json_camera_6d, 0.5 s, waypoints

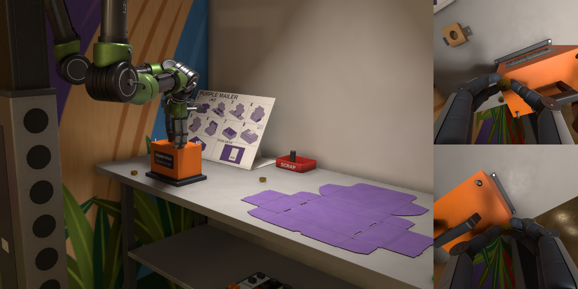R -130 -6 1553, -1 98 21, 34 20 -92, 15, tips 0 -17 144, 12 15 146, -12 15 146. L -159 -37 1693, -1 97 23, 31 22 -93, 16, tips 0 16 144, 12 -17 146, -12 -17 146. Base. Camera 1285, 1 -98 -22
{"right": {"position": [-0.130, -0.006, 1.553], "rotation": [0.940, -0.066, 0.334, 0.340, 0.202, -0.918], "gripper": 0.015, "thumb": [0.000, -0.017, 0.144], "index": [0.012, 0.015, 0.146], "middle": [-0.012, 0.015, 0.146]}, "left": {"position": [-0.159, -0.037, 1.693], "rotation": [0.951, -0.065, 0.303, 0.310, 0.219, -0.925], "gripper": 0.016, "thumb": [0.000, 0.016, 0.144], "index": [0.012, -0.017, 0.146], "middle": [-0.012, -0.017, 0.146]}, "base": [0.000, 0.000, 0.000]}

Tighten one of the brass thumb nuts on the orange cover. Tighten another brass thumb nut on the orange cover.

{"right": {"position": [-0.131, -0.007, 1.552], "rotation": [0.645, -0.163, 0.746, 0.764, 0.146, -0.629], "gripper": 0.028, "thumb": [0.000, -0.024, 0.144], "index": [0.012, 0.023, 0.146], "middle": [-0.012, 0.023, 0.146]}, "left": {"position": [-0.156, -0.039, 1.694], "rotation": [0.671, -0.161, 0.724, 0.741, 0.158, -0.652], "gripper": 0.028, "thumb": [0.000, 0.023, 0.144], "index": [0.012, -0.022, 0.147], "middle": [-0.012, -0.023, 0.146]}, "base": [0.000, 0.000, 0.000]}
